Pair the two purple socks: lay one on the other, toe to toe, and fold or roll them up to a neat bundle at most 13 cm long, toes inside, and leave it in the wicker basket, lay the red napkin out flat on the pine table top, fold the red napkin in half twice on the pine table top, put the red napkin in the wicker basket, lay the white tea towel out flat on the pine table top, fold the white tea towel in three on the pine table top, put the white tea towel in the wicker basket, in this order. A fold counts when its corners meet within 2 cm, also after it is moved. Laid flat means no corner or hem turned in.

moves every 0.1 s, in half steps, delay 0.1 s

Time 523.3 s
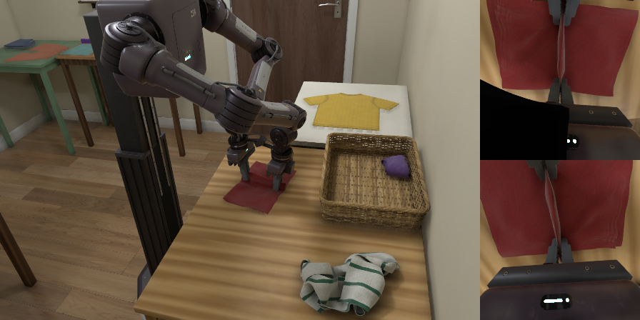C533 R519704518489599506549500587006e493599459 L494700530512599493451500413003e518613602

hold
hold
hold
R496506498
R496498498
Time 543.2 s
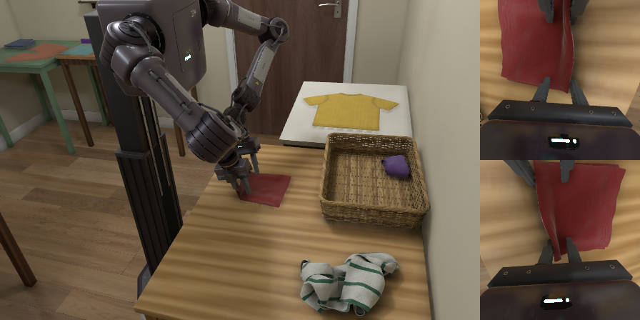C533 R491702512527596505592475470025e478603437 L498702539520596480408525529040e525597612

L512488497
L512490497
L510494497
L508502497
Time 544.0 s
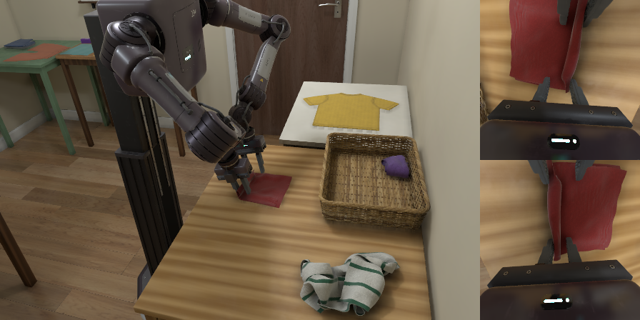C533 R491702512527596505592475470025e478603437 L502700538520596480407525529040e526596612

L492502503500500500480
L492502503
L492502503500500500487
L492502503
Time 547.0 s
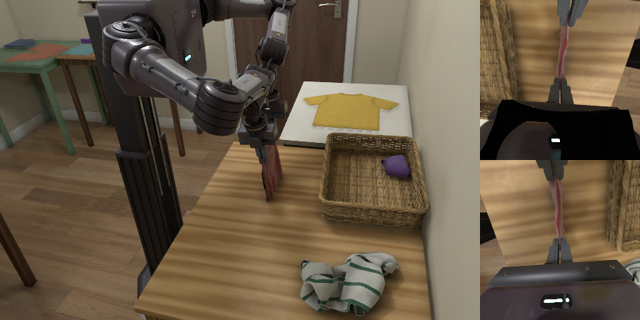C533 R510667507513599510595491469003e485581431 L519663534504599485405509529003e532576614

R549434487503500508500e510432503 L549432485503500508500e513440487
R551434485503500508500e508440501 L551434485503500506500e508440485
R551440485503500506500e509442509 L550440483503500506500e506440483
R549448485502500504500e507442513 L548448483e503442475
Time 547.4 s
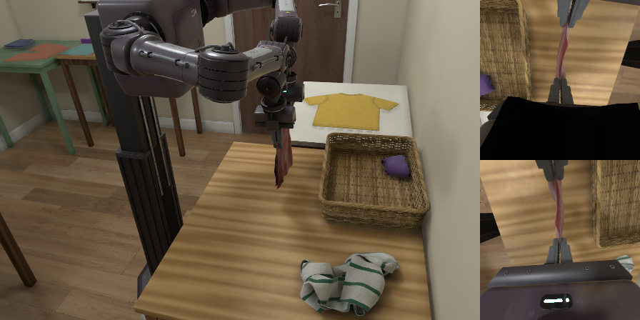C533 R521652504507599511595497469003e488564431 L530648531499599487404503529002e534563611

R537462488e505452512 L537462488500500502500e500450480
R523476491500500502500e503472512 L523476493e500464482
R510488497 L510488497e499480492
hold
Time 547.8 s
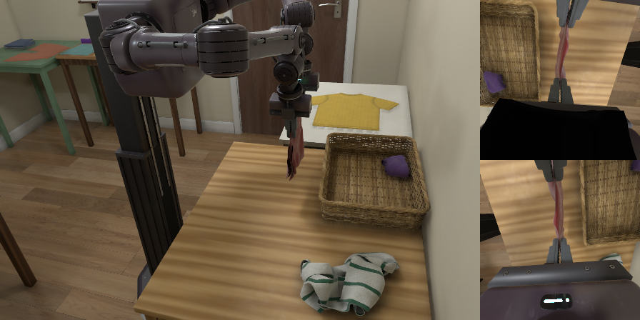C533 R530643501504599512595500469003e489554433 L539640528496599487404500529002e535552607

hold
hold
hold
hold
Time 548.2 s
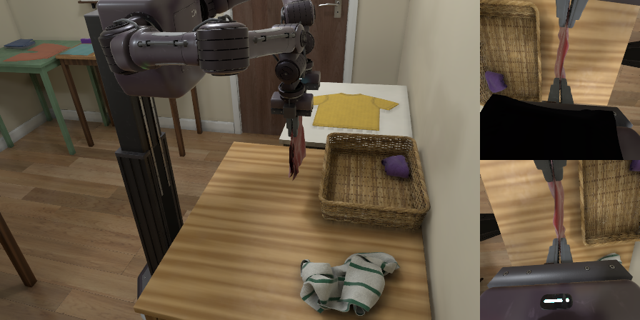C533 R531643501504599512595500469003e489554434 L539639528497599487404501529002e534551607

hold
L498498500
hold
hold
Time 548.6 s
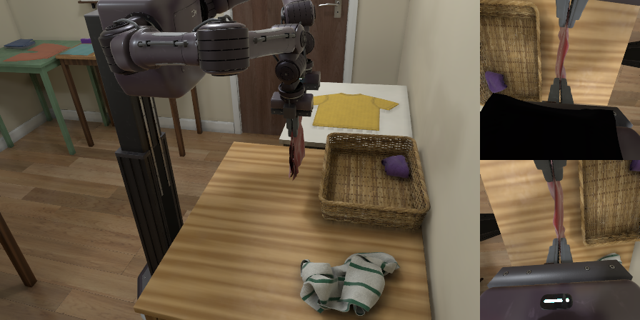C533 R531643501504599512595500469003e489554434 L539639528497599487404500530002e534551607

hold
hold
hold
hold
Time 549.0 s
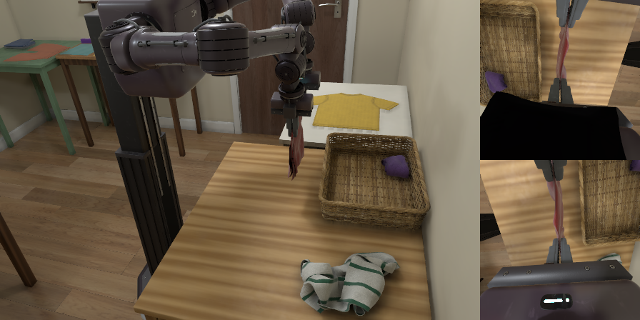C533 R531643501504599512595500469003e489554434 L539639528497599487404501529002e534551607

hold
hold
hold
hold
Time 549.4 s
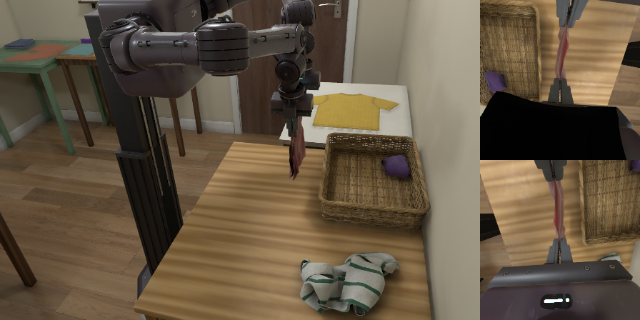C533 R531643501504599512595500469003e489554434 L539639528497599487404501529003e534551607

hold
hold
hold
hold
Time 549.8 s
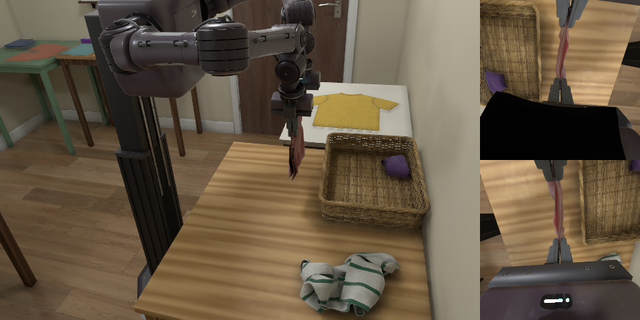C533 R531643501504599512595500469003e489554434 L539639528497599487404501529003e534551607

hold
hold
hold
hold
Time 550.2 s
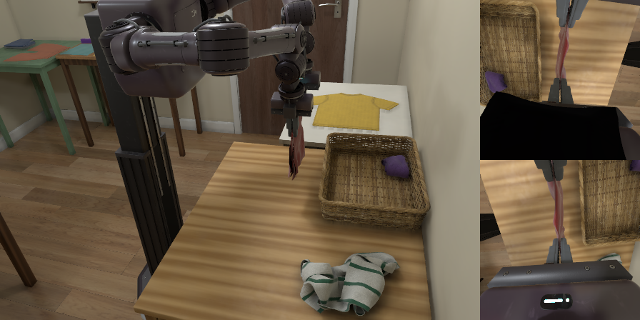C533 R531643501504599512595500469003e489554434 L539639528497599487404501529003e534551607

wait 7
R523498491 L523498491
R550496483500500498500 L550496483
R570496476500500496500 L568496477500500498500
R578496476500500496500 L578494474500500496500
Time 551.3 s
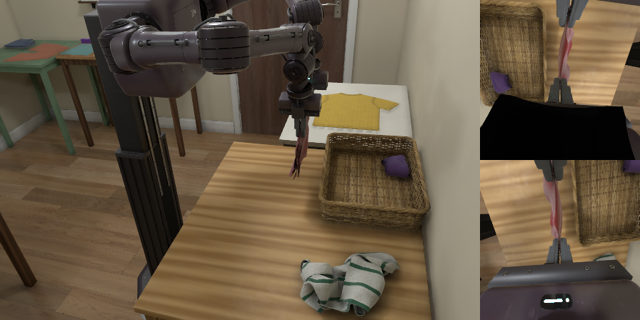C533 R538643499505599512595499469003e490554435 L547639525496599487404500530003e535551605

R580494473497500494500 L582494473497500494500
R580494473497500492500e520494536 L582496475497500492500e507494457
R580500475497500488500e520494536 L580500475497500488500
R580506475496500484500e520506534 L580504475496500484500
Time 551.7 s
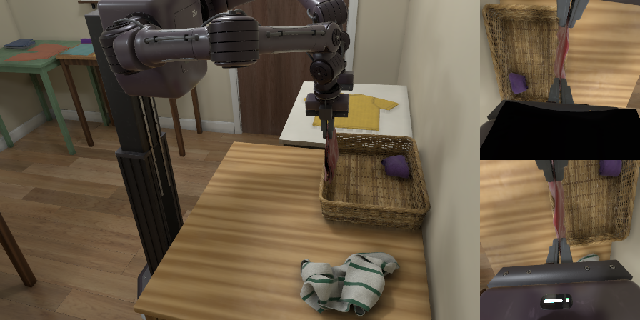C533 R557642493509599511595495469003e493553441 L566639519501599486405505530003e537550597

R580510473494500483500 L578512476494500481500
R580512473494500481500 L580512473494500479500
R580514473494500479500 L580512473494500479500
R580514473494500479500 L580514473494500479500
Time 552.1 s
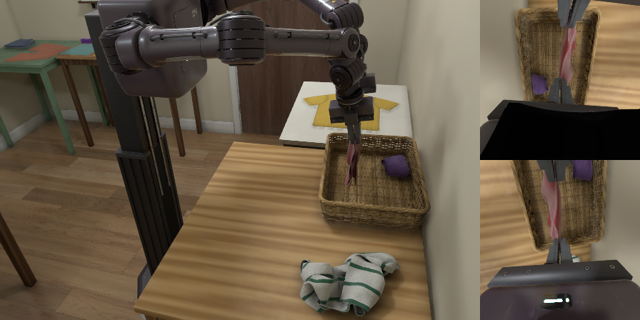C533 R575645487522597507594481470003e497555447 L584641513514597482406519529003e538552589

R574516476494500479500 L576516476494500479500
R570518476494500479500 L570518478494500481500
R558522482494500481500 L558520482494500483500
R547526485494500483500 L546526483494500483500
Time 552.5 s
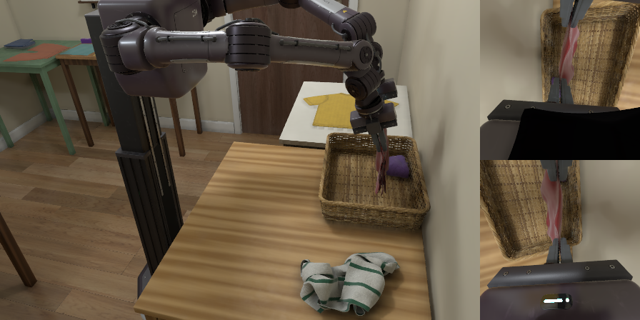C533 R592649482536593502590466472003e500560453 L601645508528593478410534528003e538557582

R537530488496500484500 L539530486494500483500e499528474
R535532488496502484500 L535532488494500485500e499528474
R533532486494500485500 L533532488495500487500
R529532491495500487500 L529532491497500486500
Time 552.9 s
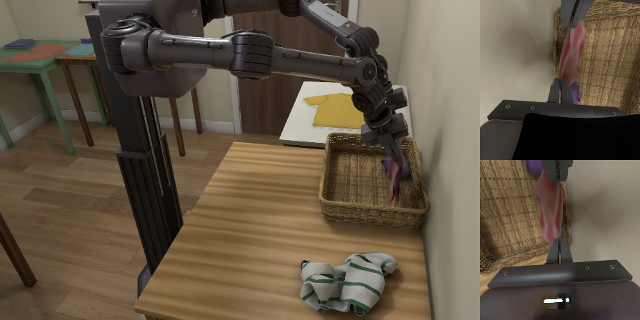C533 R602656479546589499585455473003e501567458 L610653505538589474415545527003e538562578

R521530492497500490500 L521530494497500488500
R510528497499500492500 L512528495
R496524498500500496500 L498524500
R484520502500500502500 L486520503500498502500
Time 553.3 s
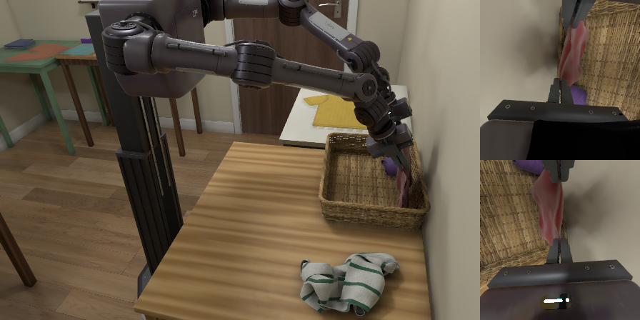C533 R607663478552585497582449474003e502574463 L615660504544586472418550526003e538568574

R476514505503500506500 L477514507503498506500
R469512507503500510500 L471512509503500510500
R465510508503500512500 L467510510503500512500
R463510510503500512500e503498508 L465510510503500512500
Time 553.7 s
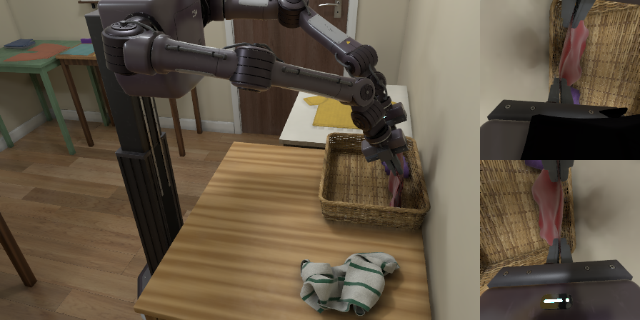C533 R602667479547588499585454473003e502575462 L611663505539588474415545526003e538570575

R463510510503500512500 L463512512503500512500
R461512510503500512500 L463514512503500512500
R461518510505500513500 L461520512505500513500
R459524510505500513500 L459526512505500513500
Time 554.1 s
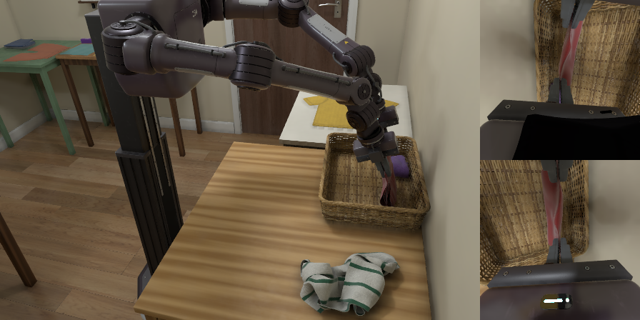C533 R595670481539592501589463472003e501574461 L603667507531592476411537527003e538570577

R461532510503500514500 L461534512503500514500
R461540510503500514500 L461540512503500514500
R463544510503500512500 L463548510503500512500
R465548508503500510500 L465554510503500510500e493528475
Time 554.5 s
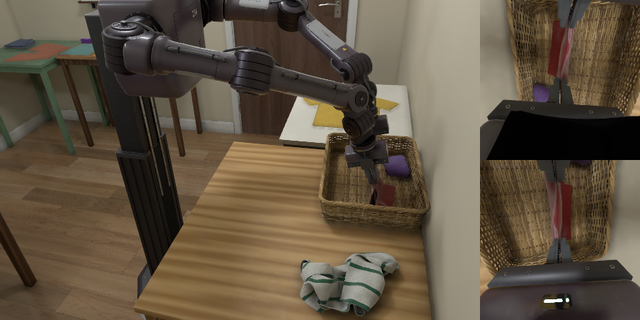C533 R587678484529596504592473471003e501577462 L595675510521596479408526528003e538573576

R465548510503500510500 L465556510503500510500
R463546510503500512500 L465552510505502510500
R461542510505500512500 L461548512505502512500
R461536510505500512500 L461542514503500512500
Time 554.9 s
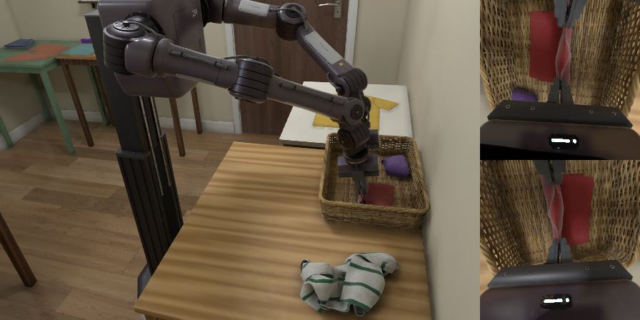C533 R580689486521598507594482470003e500584467 L588688512513598482406518530003e536579573

R461532510503500514500 L461538512503498512500
R463528510503500512500 L463534512503500512500
R467522508503500510500 L467528510503500510500
R470518503503500510500e495518531 L473522509503500508500
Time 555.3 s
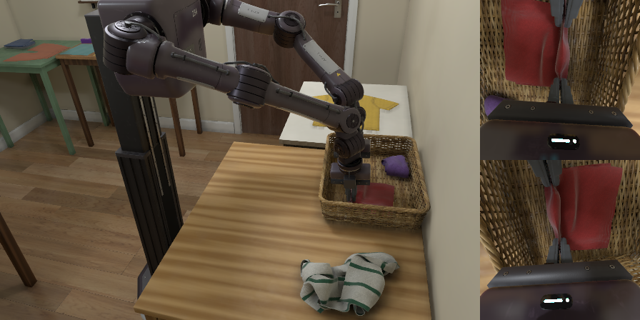C533 R574697488512599510595491470003e499590472 L580697515504599485405508530003e534584571

R474514503e494516523 L481514506503500506500
R480510500500500504500e494514517 L486510503502500504500
Re496512515
hold
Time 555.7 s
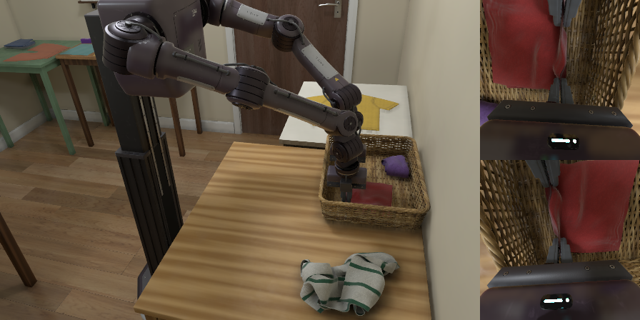C533 R571700489508599511595496470004e498592476 L577700515500599486405504530002e533587569

hold
L496498502
R490496497 L496496502
R494486497498502498500 L500482500
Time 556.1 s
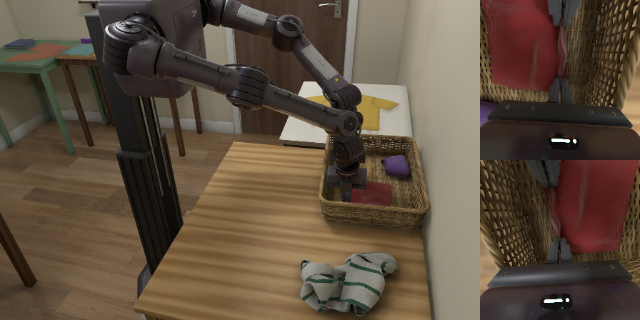C533 R571700489508599511595496470004e498593476 L577700516500599486405504530002e533587569

R500474496498502496500 L504466498500500496500
R505464493500500496500 L506456497497500494500
R508458495499500494500 L506450497497500494500
R508454495499500494500 L508448497498500496500
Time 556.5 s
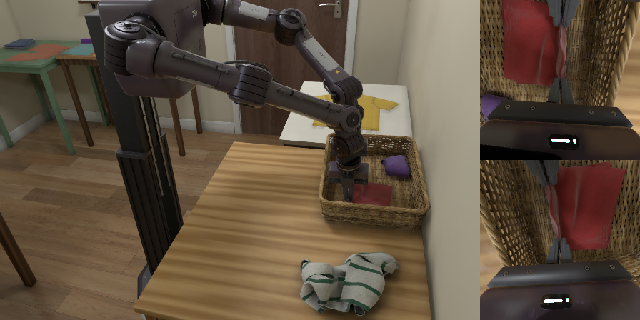C533 R573694488511599510595493469003e500588470 L579693515503599485405507530003e535583573

R506454495499500494500 L508450497500500496500
R506458495 L506454497500500496500
R504460496498500498500 L506456497e502472502
R502464500 L504462498500500498500
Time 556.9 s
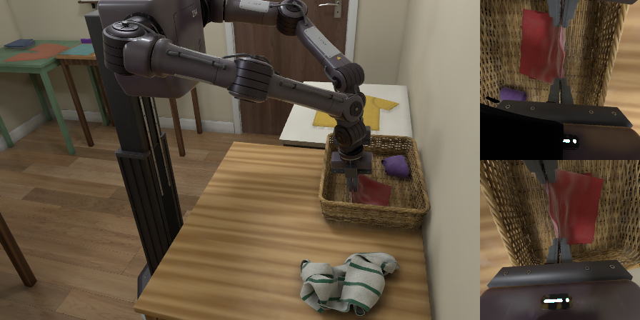C533 R575685487514599509595489469003e500582463 L581682514506599484405511530003e537577578

R498474498500500500500 L498472500
R490492499502500502500 L488492503500500502500
R484508504502500504500 L485510506501500506500
R481522506503500506500 L477524507503500508500
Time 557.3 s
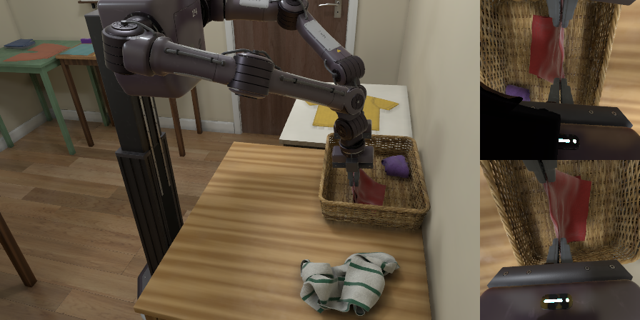C533 R575682487514599510595490469003e500579460 L580678515505599484405510530003e538573579

R479528506501500508500 L473530507503500506500
R478530504501500506500 L475536507503500506500
R478530504502500504500 L477538509
R480532502502500504500 L479536506500500504500
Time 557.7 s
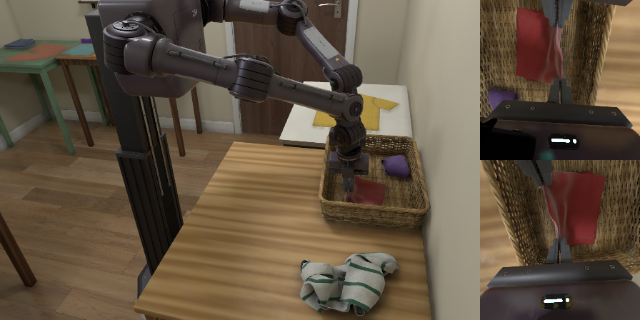C533 R571688489509599511595495469003e500583464 L576686516500599486405505530003e537577578

R482530504500500504500 L480536504500500504500
R484528504 L482534504
R486526501500500502500 L486530503
R488520501 L488526503
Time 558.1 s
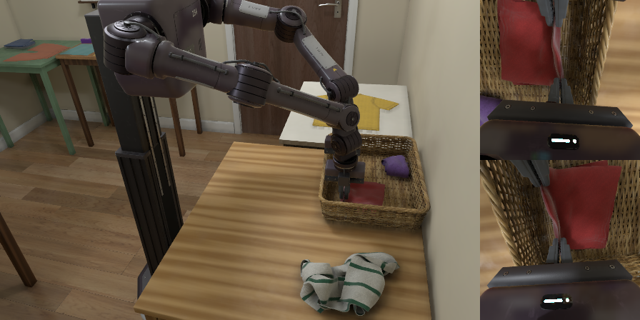C533 R569696490507599511595497469003e499588468 L572694517498599487405502530002e536582577

R490516501 L492520503500500500500
R490512499 L494514503
R490510499 L494508501
L496504498
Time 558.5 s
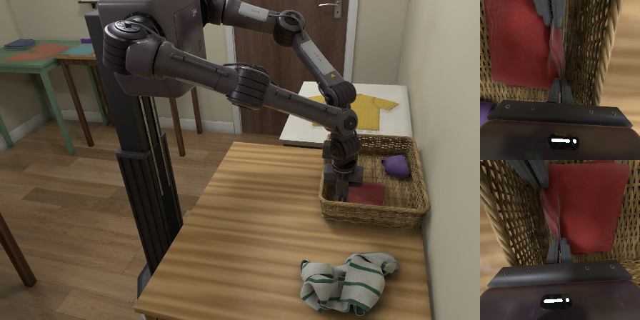C533 R568699490506599512595498470003e499591472 L571698518498599486405502530003e535585576

hold
hold
hold
R495488494 L504482500
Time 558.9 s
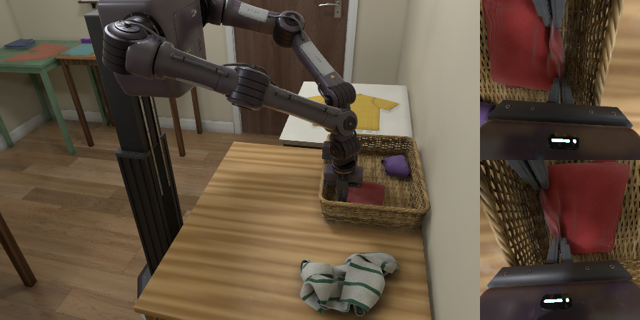C533 R568699490506599512595497470003e499591472 L571699517498599486405503530002e535585575

R501472492498500498500 L510464497500500498500
R507460491500500496500 L515450494500500496500
R511450493499500494500 L517444492499500494500e508466501
R513446493497500494500 L523440491499500494500e506464497
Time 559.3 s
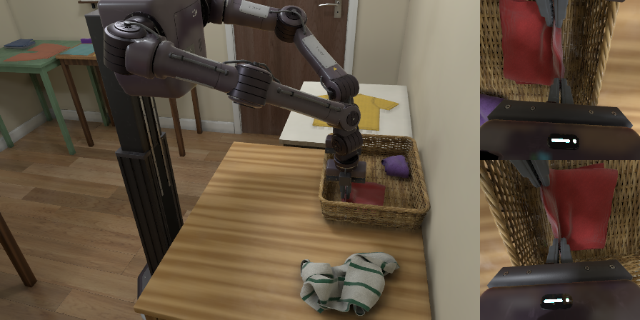C533 R570693489508599511595495470003e499588468 L574691516500599486405505530003e536582577

R517448492497500494500 L525440491497500494500e508470495
R523448490499500494500 L531440489497500494500
R525448487499500492500 L535442488497500492500
R527448487497500492500 L537444486497500490500
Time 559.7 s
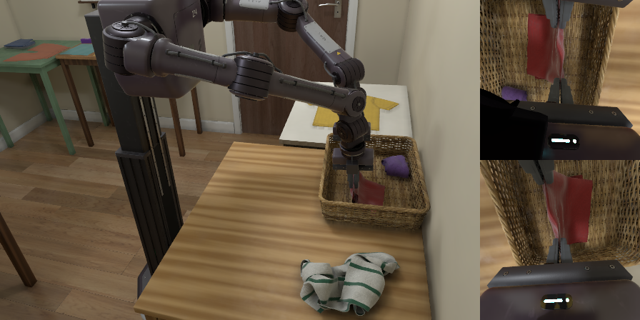C533 R576682487513599510595490470003e501581463 L581678514505599484405510530003e538574578

R527450487497500490500e506472503 L537444486497500490500
R531450487497500488500 L540446484497500488500
R533452484495500487500 L542448483497500486500
R537454484494500485500 L544450483496500484500
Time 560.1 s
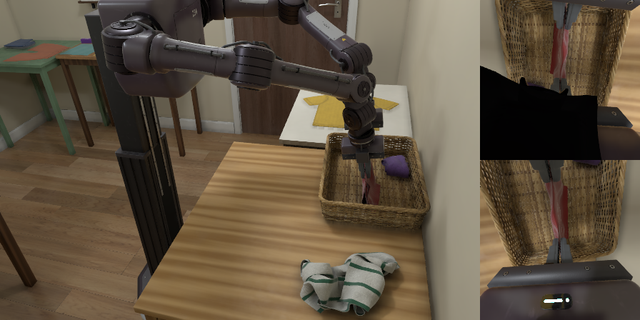C533 R583671484521598507594482470003e501574460 L590667511513597482406518529003e538568577

R539456484496500482500 L544452483494500485500
R539464486496500482500 L544460481494500483500
R540472484494500485500 L544470481496500482500
R540486482494500485500 L544482481494500483500
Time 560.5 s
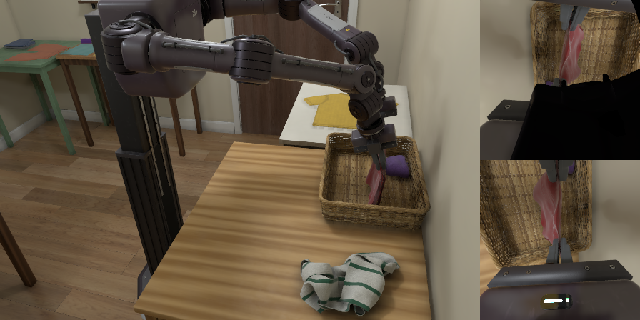C533 R593663481533594504591469471003e501570459 L601657506525594478409530528003e538564576

R542498481494500483500 L545494485494500485500
R542504483494500483500 L542500483494500485500
R539502486496500484500 L539500484496500484500
R525502489497500488500 L527498489497500488500
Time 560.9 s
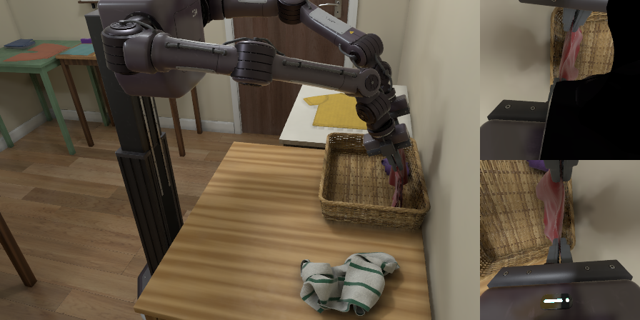C533 R603662477544590500586458473003e502573463 L611656502535590475413542527003e537566572

R513498493497500492500 L515498494497500492500
hold
L498496500
hold
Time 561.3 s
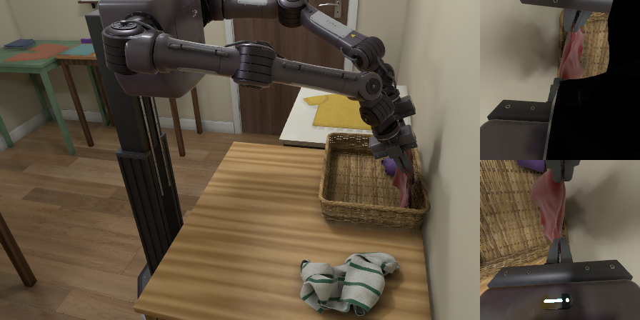C533 R607663476548588499585454473003e502576467 L615656501540588474415546527003e537568570

hold
R494498499
hold
L494498503
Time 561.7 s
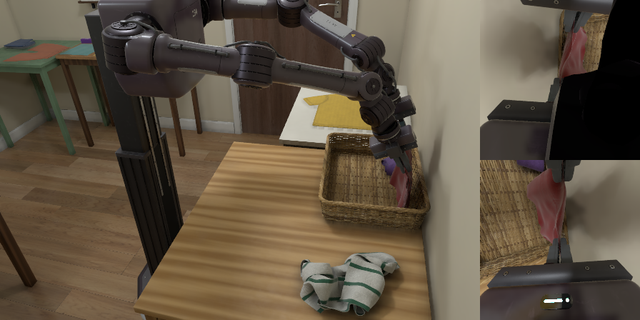C533 R607663476548588499585454473003e502576468 L615656501539588473415546527003e537568570

L492496503
hold
hold
hold
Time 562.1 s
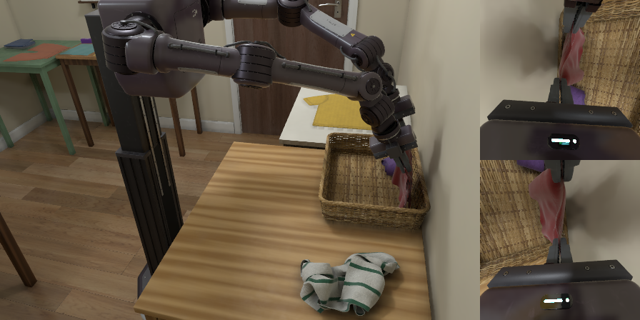C533 R607663476548588498585454473003e502576468 L615656501540588473415546527003e537568570

hold
hold
hold
hold
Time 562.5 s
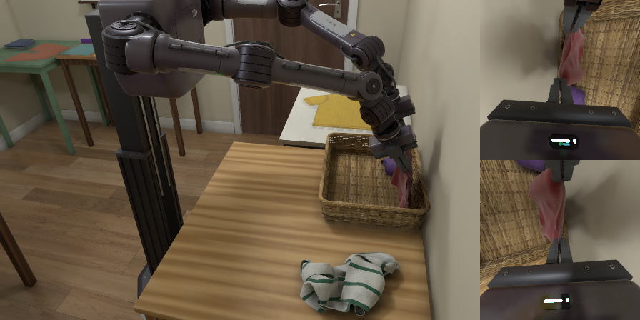C533 R607663476548588498585454473003e502576468 L615656501539588473415546527003e537568570

hold
hold
hold
hold
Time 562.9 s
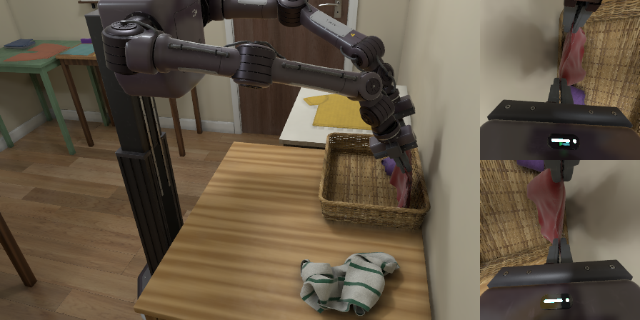C533 R607663476548588498585454473003e502576468 L615656501539588473415546527003e537568570

hold
hold
hold
hold
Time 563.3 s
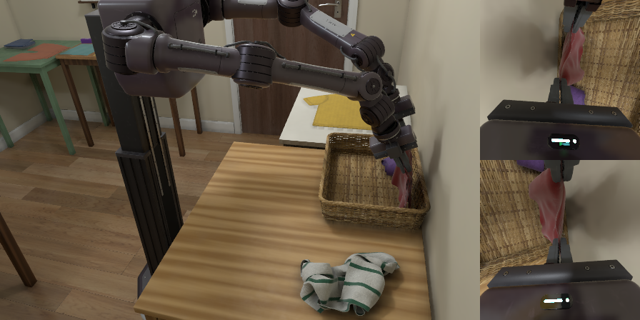C533 R607663476548588498585454473003e502576468 L615656501539588473415546527003e537568570

hold
hold
L496500502
R490500499 L496508504
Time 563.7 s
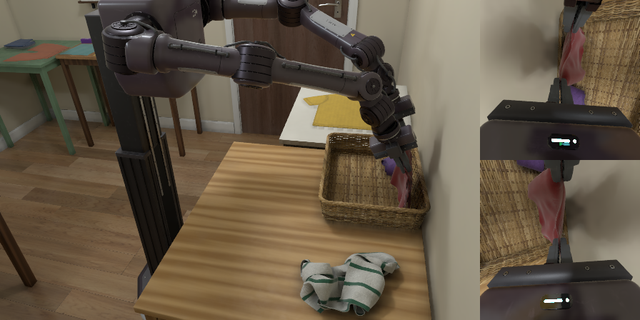C533 R607663476548588498585454473003e502576468 L615656501539588473415546527003e537568570

R488504501 L495518507
R483508506502500504500 L489522509500500504500
R473510509503500508500 L479522514503500508500
R461510514503500512500 L466518518505500512500e499502490
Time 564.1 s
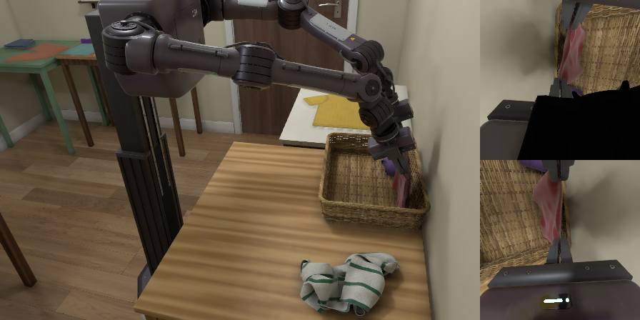C533 R606665477546589499586456473003e502576468 L614660503537589474414544527003e537570570

R451510515506500517500 L454514521506500517500
R445510516506500519500 L448510520506500519500
R444512518506500519500 L446510518506500519500
R445514516506500519500 L446514518506500519500
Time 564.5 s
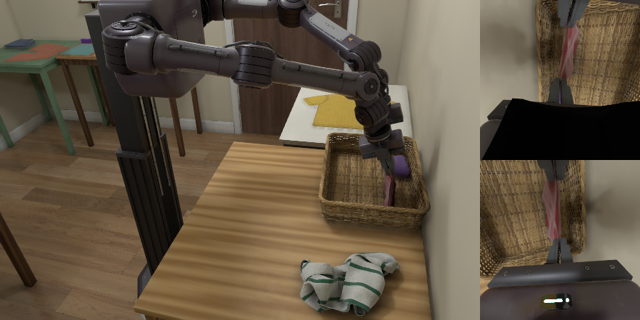C533 R597668480534594503590468471003e502576467 L604664507526594478409532528003e537569572

R447516514506500519500 L446516518506500519500
R451518511506500515500 L447516516506500515500
R457516511503500514500 L453516513505500513500
R467512508503500510500 L465512510503500510500
